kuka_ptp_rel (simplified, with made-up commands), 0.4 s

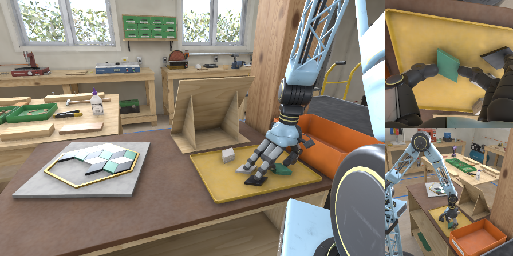R joints 74 32 0 125 1 23 -124, 202 -505 904, 1 0 -100, 67 75 0, 38, tips 0 -33 158, 30 117 163, 0 28 160, -30 118 163. Torso joints 544. Base. Camera 197 210 1329, 41 -82 -39, -89 -45 1

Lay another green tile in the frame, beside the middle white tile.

PTP_REL {A1 -1.65, A2 -1.40, A3 -0.18, A4 0.36, A5 0.11, A6 1.03, A7 1.65}
GRIP(23.3)
SET_index({index_x 0.0, index_y -3.1, index_z 2.4})
SET_ring({ring_x 0.0, ring_y -6.5, ring_z 5.1})
